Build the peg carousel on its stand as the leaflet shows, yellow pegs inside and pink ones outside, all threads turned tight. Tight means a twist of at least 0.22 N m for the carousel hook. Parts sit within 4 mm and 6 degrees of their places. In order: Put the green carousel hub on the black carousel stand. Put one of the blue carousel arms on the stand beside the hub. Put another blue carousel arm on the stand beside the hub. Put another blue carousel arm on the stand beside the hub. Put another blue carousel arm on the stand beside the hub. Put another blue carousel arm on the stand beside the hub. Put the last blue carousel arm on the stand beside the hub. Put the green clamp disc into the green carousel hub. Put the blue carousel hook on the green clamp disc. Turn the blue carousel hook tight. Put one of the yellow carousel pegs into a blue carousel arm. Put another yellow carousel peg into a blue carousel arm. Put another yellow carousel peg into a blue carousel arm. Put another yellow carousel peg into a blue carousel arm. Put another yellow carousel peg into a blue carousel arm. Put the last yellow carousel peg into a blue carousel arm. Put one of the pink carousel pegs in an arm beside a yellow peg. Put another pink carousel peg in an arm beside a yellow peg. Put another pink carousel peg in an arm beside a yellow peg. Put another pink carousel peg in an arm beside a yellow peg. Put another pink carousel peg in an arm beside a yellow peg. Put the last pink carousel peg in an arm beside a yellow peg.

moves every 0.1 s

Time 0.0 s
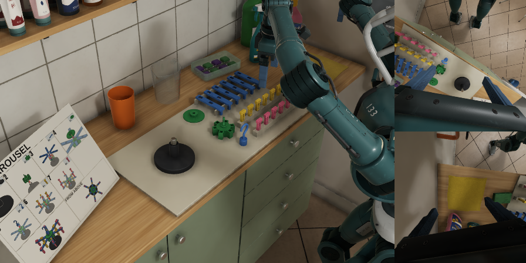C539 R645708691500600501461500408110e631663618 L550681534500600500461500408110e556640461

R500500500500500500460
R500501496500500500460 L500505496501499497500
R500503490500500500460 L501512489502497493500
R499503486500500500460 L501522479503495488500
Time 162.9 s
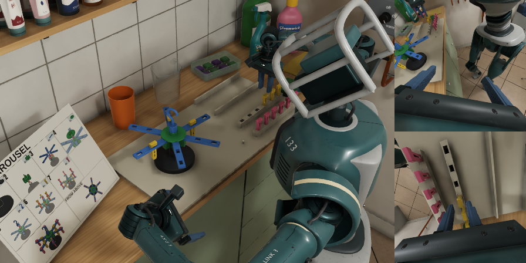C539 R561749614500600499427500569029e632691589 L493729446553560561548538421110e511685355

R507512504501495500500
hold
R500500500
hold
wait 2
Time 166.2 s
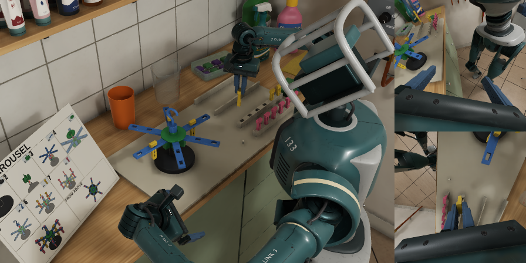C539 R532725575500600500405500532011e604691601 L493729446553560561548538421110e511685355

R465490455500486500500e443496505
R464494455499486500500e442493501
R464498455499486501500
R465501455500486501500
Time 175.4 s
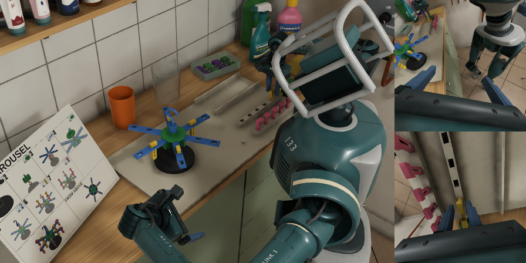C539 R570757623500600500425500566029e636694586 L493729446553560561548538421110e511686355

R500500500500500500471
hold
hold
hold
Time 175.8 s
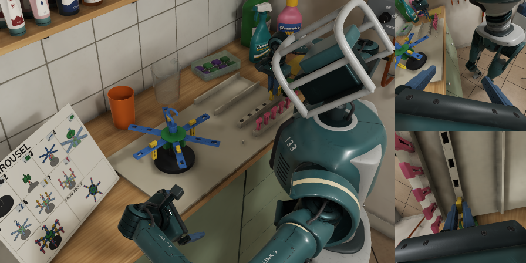C539 R570757623500600500425500566011e636694586 L493729446553560561548538421110e511686355

hold
hold
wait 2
R500488500
R498476498499501500500
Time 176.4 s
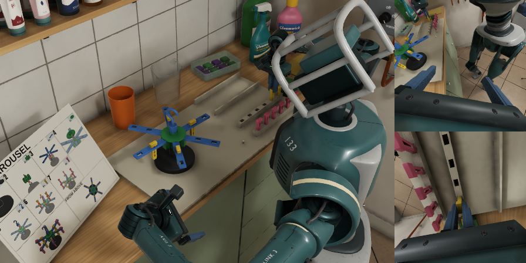C539 R570753623500600500425500567011e636694586 L493729446553560561548538421110e511686355

R486469492500504500500
R473468485500507500500e487500510
R463472479500509500500e478502515
R456476475500510500500e472502518
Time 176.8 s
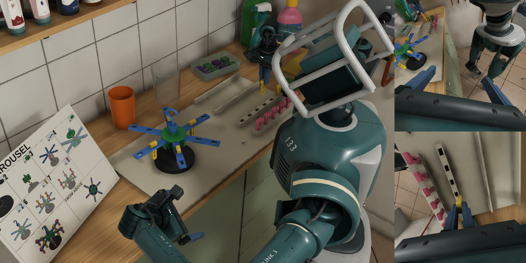C539 R557740616500600500434500575011e630694590 L493729446553560561548538421110e511686355

R453478473500511500500
R454478473500512500500
R454478472500512500500
R453479472500512501500
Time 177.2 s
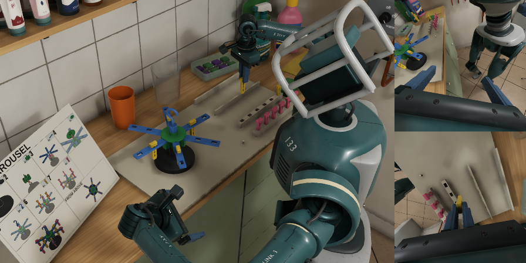C539 R539731605500600501446499584011e613693598 L493729446553560561548538421110e511686355

R452481472500512501500
R451484472500513500500
R450488471500513500500
R450492471500513501500
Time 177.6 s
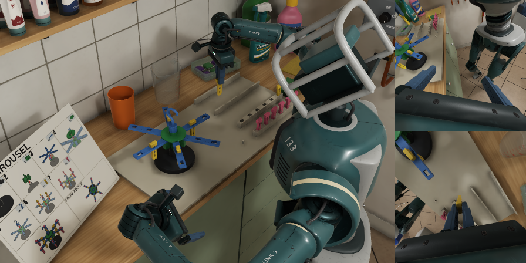C539 R515724590500600501466499594011e590691602 L493729446553560561548538421110e511686355

R451496471500513501500e449492496
R450499471500513501500
R449500471501512501500
R449501470501512501500
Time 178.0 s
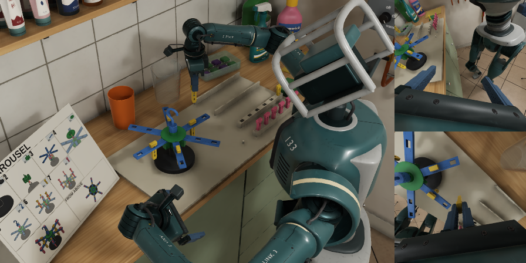C539 R492723577500600501485499599011e566688599 L493729446553560561548538421110e511686355

R450500470501513501500
R451500471500513501500
R451500468500513501500
R454501466501513500500
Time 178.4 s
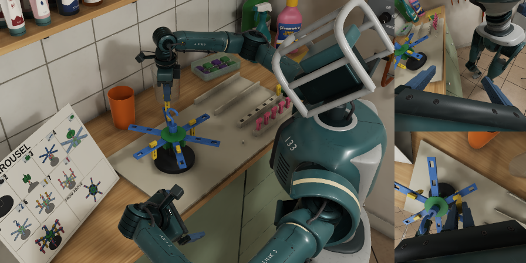C539 R471723562500600502505498600011e543686587 L493729446553560561548538421110e511686355

R460501461501513500500
R467502459500512501500
R478507468500508501500
R488512481500505501500
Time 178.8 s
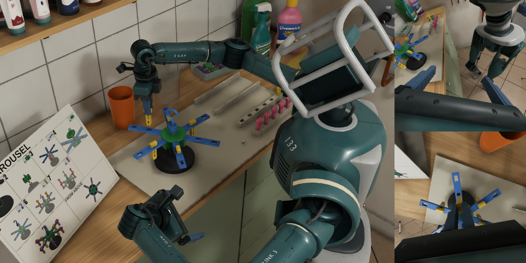C539 R458725547500600502520498598011e528685573 L493729446553560561548538421110e511686355

R495509492
hold
R500499500500500500500
hold
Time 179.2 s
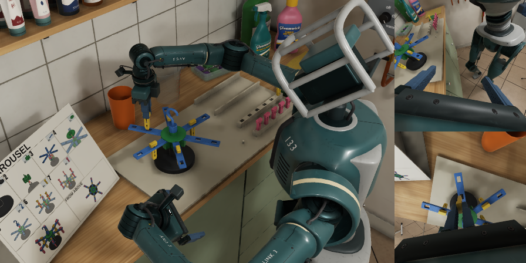C539 R458727546500600502522498598011e527686572 L493729446553560561548538421110e511686355

R501500500
R503500502499504500500
R504501505498507499500
R502503504498505499500
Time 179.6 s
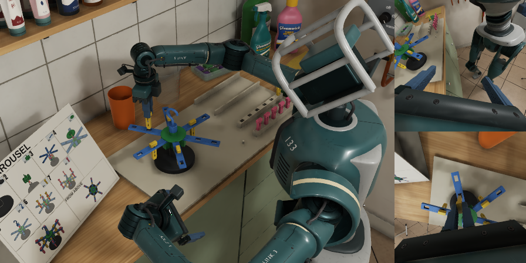C539 R459727547501600500528499596011e528686573 L493729446553560561548538421110e511686355

R500506501
R500510500
R501512500
R501508501
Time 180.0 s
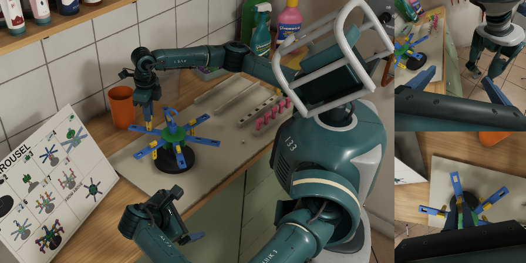C539 R459731547501600500528500596011e528688574 L493729446553560561548538421110e511686355

hold
R500500500
hold
R500501499
R500507499
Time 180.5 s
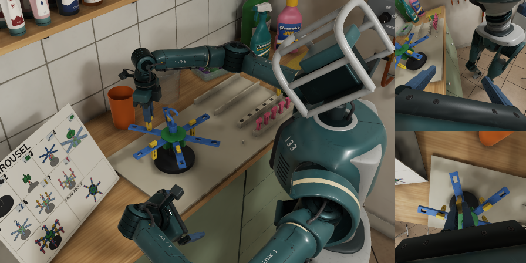C539 R459732547501600500528500596011e528689574 L493729446553560561548538421110e511686355

R500513500
R500516501
R500516500
R500514500
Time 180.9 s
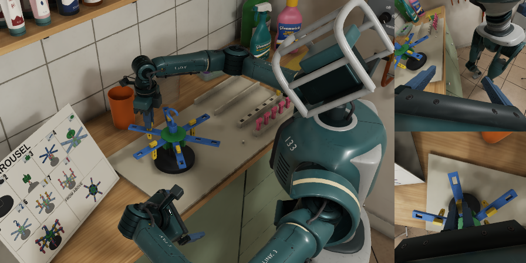C539 R459739547501600500528500596011e529692574 L493729446553560561548538421110e511686355

R500512500
R500509500
R500506500
hold
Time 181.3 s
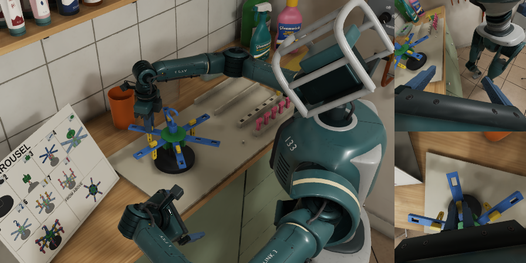C539 R459742547501600500528500596011e529694574 L493729446553560561548538421110e511686355

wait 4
R501501501
hold
hold
hold
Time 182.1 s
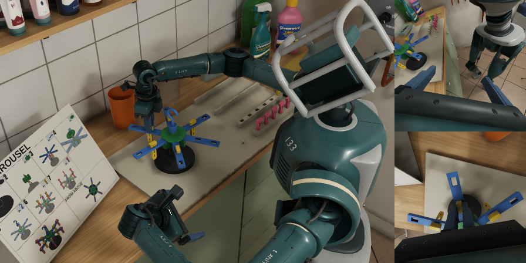C539 R459742547500600500528500596011e529694575 L493729446553560561548538421110e511686355

R501500500500500500518
hold
hold
R500501499
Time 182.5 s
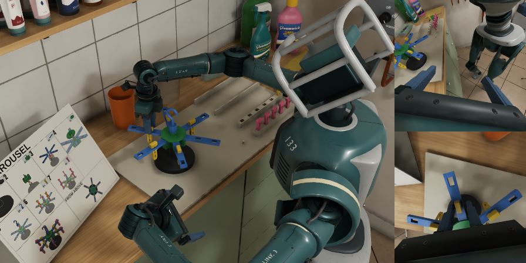C539 R459742547500600500529500596029e529694575 L493729446553560561548538421110e511686355

hold
hold
R500500500
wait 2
R500487501
R502476505500499500500e502485502
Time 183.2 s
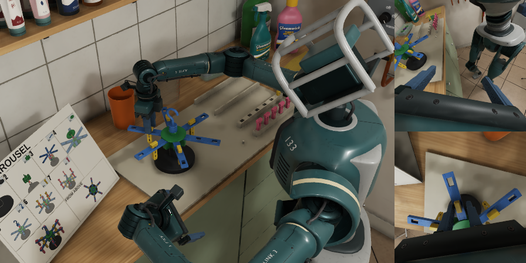C539 R459740547501600500528500596029e529693575 L493729446553560561548538421110e511686355

R511476520500495500500
R523483536500491500500
R534491541500488500500
R542497539500487500500
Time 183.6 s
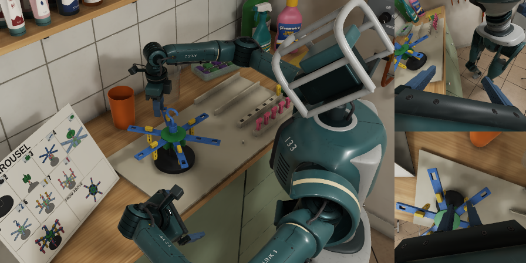C539 R466733558500600500519500598029e539689584 L493729446553560561548538421110e511686355

R548500536500487500500
R550500533500487500500
R551500533500486499500
R551501532500486499500
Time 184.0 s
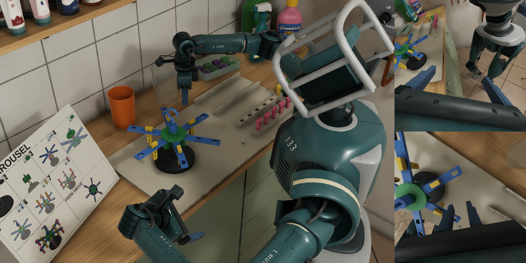C539 R490732576500600501495499600029e562690597 L493729446553560561548538421110e511686355

R551501532499487499500
R551500532499487499500
R551501532500487500500
R551503532500487500500
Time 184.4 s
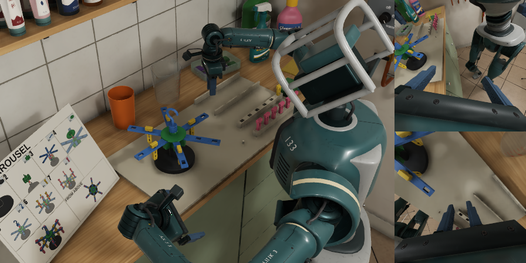C539 R513733591499600500475500597029e587692602 L493729446553560561548538421110e511686355

R551505532500487499500
R550507532500487499500
R550509531500487499500
R550511531500487499500e546501487
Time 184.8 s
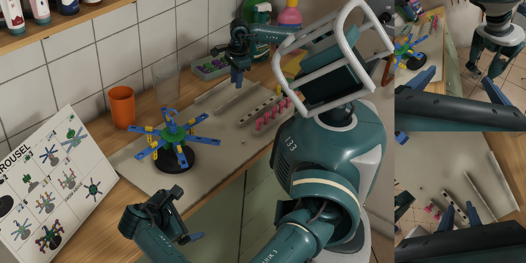C539 R535736605500600500456500590029e610692599 L493729446553560561548538421110e511686355

R550511531500487500500e542502485
R550511531500487500500e539502483
R550512531500487500500e535501482
R550512531500487500500e531501482
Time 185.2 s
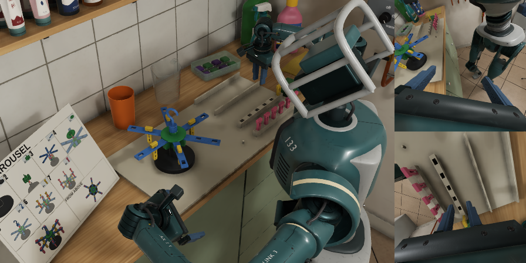C539 R558741619499600500439500579029e628692591 L493729446553560561548538421110e511686355

R548513530500488499500e524501485
R544514528500489499500
R532517520500491500500
R518518511500495500500
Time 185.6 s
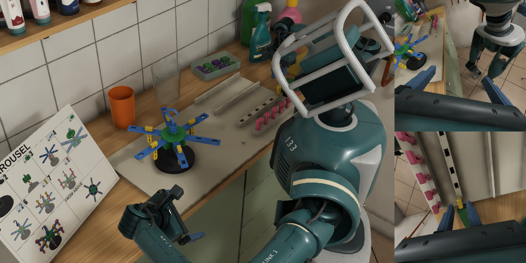C539 R576748631500600499427500568029e637693585 L493729446553560561548538421110e511686355

R507512505
hold
hold
hold
hold
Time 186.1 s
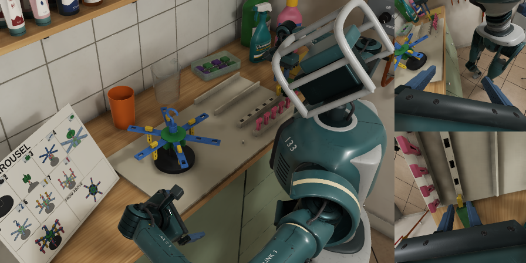C539 R578751632500600499426500567029e637692585 L493729446553560561548538421110e511686355

hold
hold
R499500499
hold
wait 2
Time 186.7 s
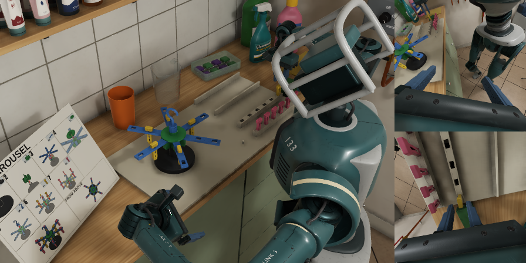C539 R578751632500600499426500567029e637692585 L493729446553560561548538421110e511686355

R500506500500498500500
R501513500500497500500
R501515500
R500513500
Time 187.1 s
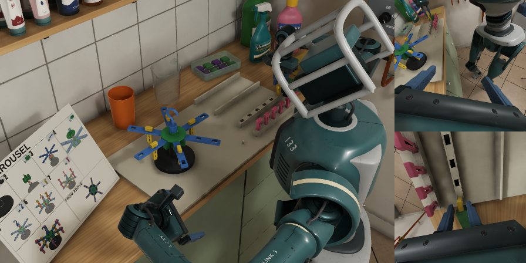C539 R578756632500600499424501565029e637692585 L493729446553560561548538421110e511686355

R500508500
hold
hold
R500499500500500500471
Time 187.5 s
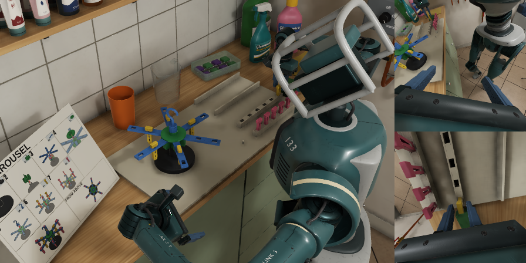C539 R578757632500600499424500565029e637692585 L493729446553560561548538421110e511686355

hold
R500500500
hold
hold
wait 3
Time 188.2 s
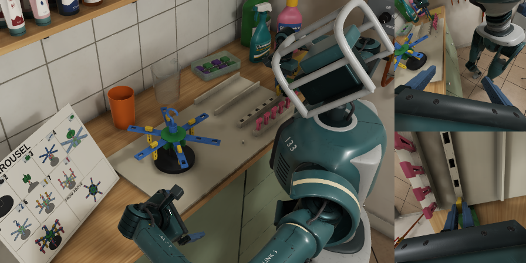C539 R578757632500600499424500565011e637692585 L493729446553560561548538421110e511686355

R500488500e501503499
R498476498500499500500
R490469489500493500500
R481468478500486500500
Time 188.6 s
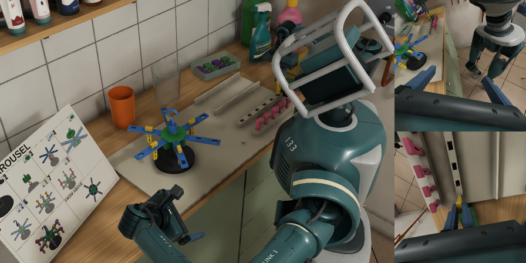C539 R576748630500600500421500562011e637692585 L493729446553560561548538421110e511686355

R473470469500481500500e495500504
R468473462500477500500e490503509
R465475460500475500500
R465476460499475500500
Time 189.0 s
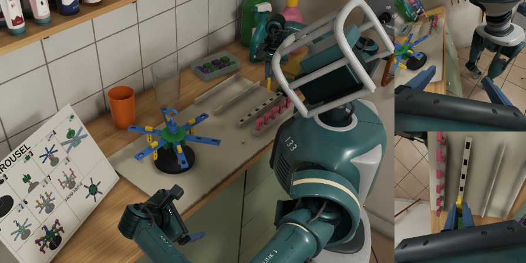C539 R563735614500600501405500532011e633692588 L493729446553560561548538421110e511686355

R466477460499476499500
R465478459499475500500
R464482458499474500500
R464486457499474500500
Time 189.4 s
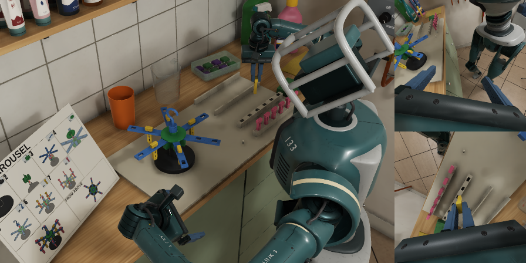C539 R550727598500600500400500498011e620692595 L493729446553560561548538421110e511686355

R463491457499473500500
R462495456499473500500
R462498456500473500500
R462500455500473500500
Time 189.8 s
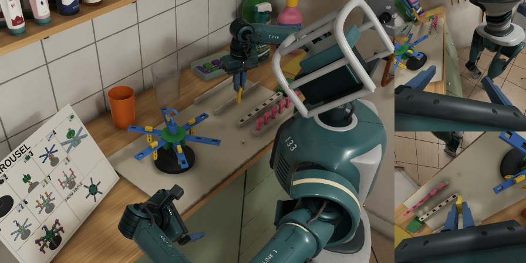C539 R531723576501600500412501453011e598691602 L493729446553560561548538421110e511686355

R462500455499473500500e443497501
R462500456499473500500e441495496
R462500456500473501500e441496491
R462501456500473501500e442497486
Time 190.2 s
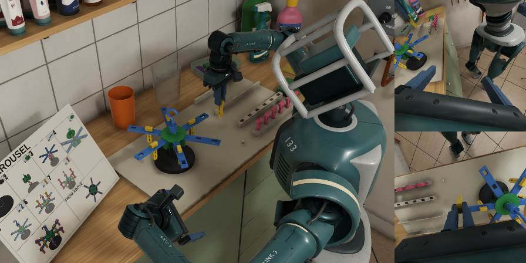C539 R514723556501600501439501421011e571689600 L493729446553560561548538421110e511686355

R463501457499473500500e444497481
R466502460499475500500e452493479
R475507470500482501500e469491484
R485511482500489501500
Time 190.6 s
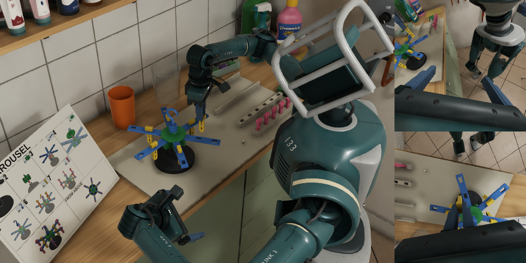C539 R500725538501600501471502404011e550687592 L493729446553560561548538421110e511686355

R493507492
hold
R500500500500500501500
hold
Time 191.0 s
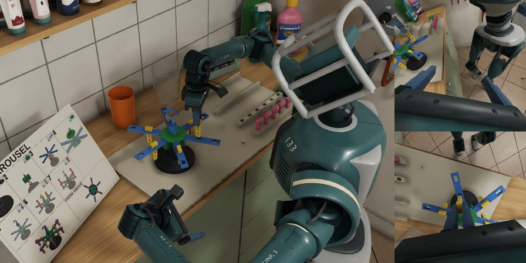C539 R498727536500600501475501403011e548687591 L493729446553560561548538421110e511686355

R500501501
R500502501500499501500
R501503500
R501505500
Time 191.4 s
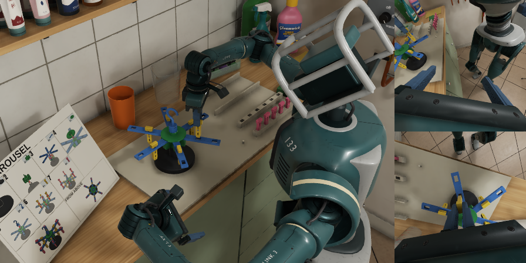C539 R499727536499600501476501403011e549688591 L493729446553560561548538421110e511686355

R500508500
R500509500
R500510501
hold
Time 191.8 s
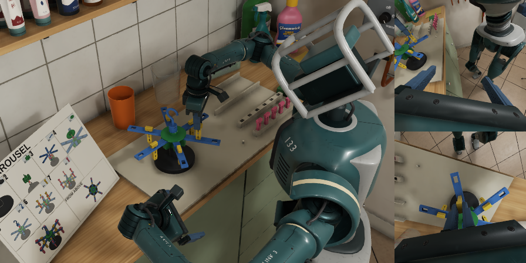C539 R499731536499600501476501403011e549689591 L493729446553560561548538421110e511686355

R500502500
hold
hold
R500507500
R500514500
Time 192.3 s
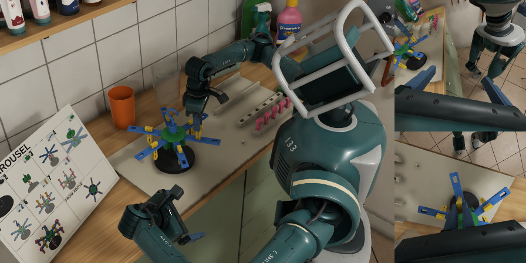C539 R499733536499600501476501403011e549690591 L493729446553560561548538421110e511686355

R500516500
R500516501
R500514500500500501500
R500512500
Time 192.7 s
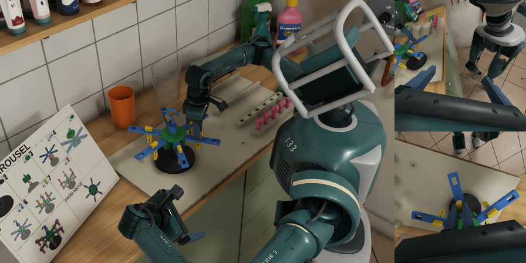C539 R499740537499600501476501403011e550693592 L493729446553560561548538421110e511686355

R500508500
R500506500
hold
hold
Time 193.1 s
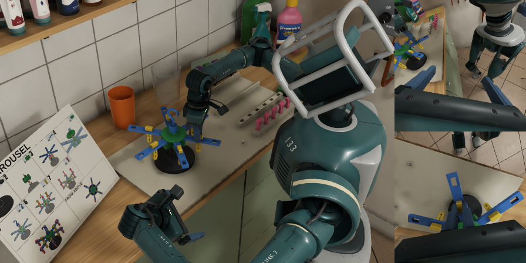C539 R499743536499600501476500403011e550694592 L493729446553560561548538421110e511686355

hold
R500500500500500500518
hold
hold
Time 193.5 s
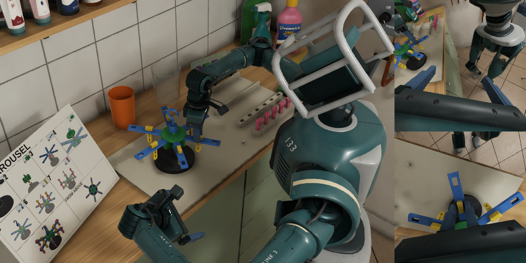C539 R499742537498600501476500403026e550694592 L493729446553560561548538421110e511686355

hold
hold
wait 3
R500490500
R502479502500502500500
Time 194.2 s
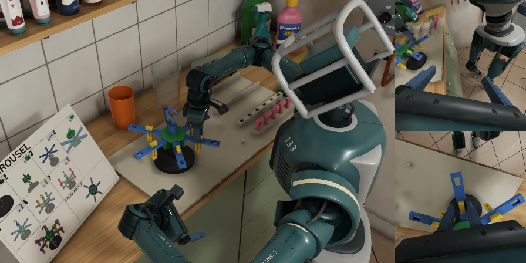C539 R499741537499600501476500403029e550694592 L493729446553560561548538421110e511686355

R511476508500512500500
R521479515500523499500
R527488520500529499500e530492514
R529497522500532500500
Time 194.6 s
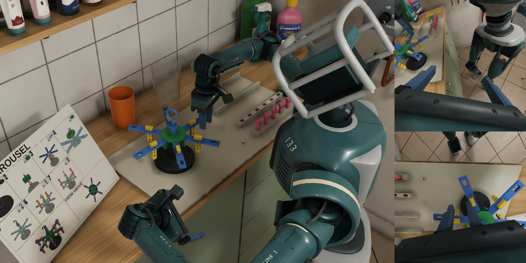C539 R507732542499600501449501414029e558690596 L493729446553560561548538421110e511686355

R531500523500534500500
R531500523500533499500
R530501522500533499500
R530502522500534500500
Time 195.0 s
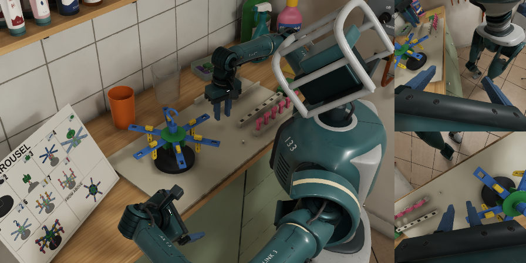C539 R520733553500600501413501451029e576690601 L493729446553560561548538421110e511686355

R530505522500533500500
R531508522500533500500
R531510522500533500500
R530512522500532500500
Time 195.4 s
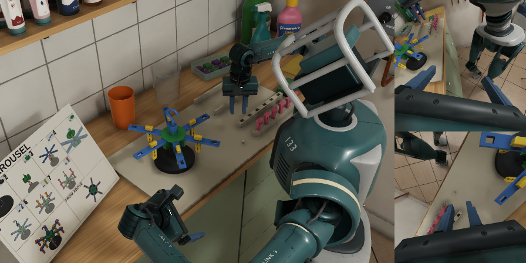C539 R534736563500600501400500501029e598692602 L493729446553560561548538421110e511686355

R530515523500533500500
R531517523499533500500
R530518521500532500500e544502485
R527519520500530500500e538503484
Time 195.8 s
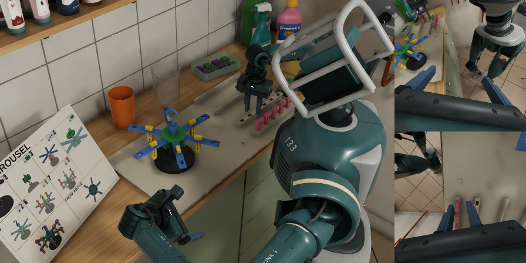C539 R547743573500600500413500550029e619692596 L493729446553560561548538421110e511686355

R519520514500521500500
R511519508500511500500
R504512503
hold
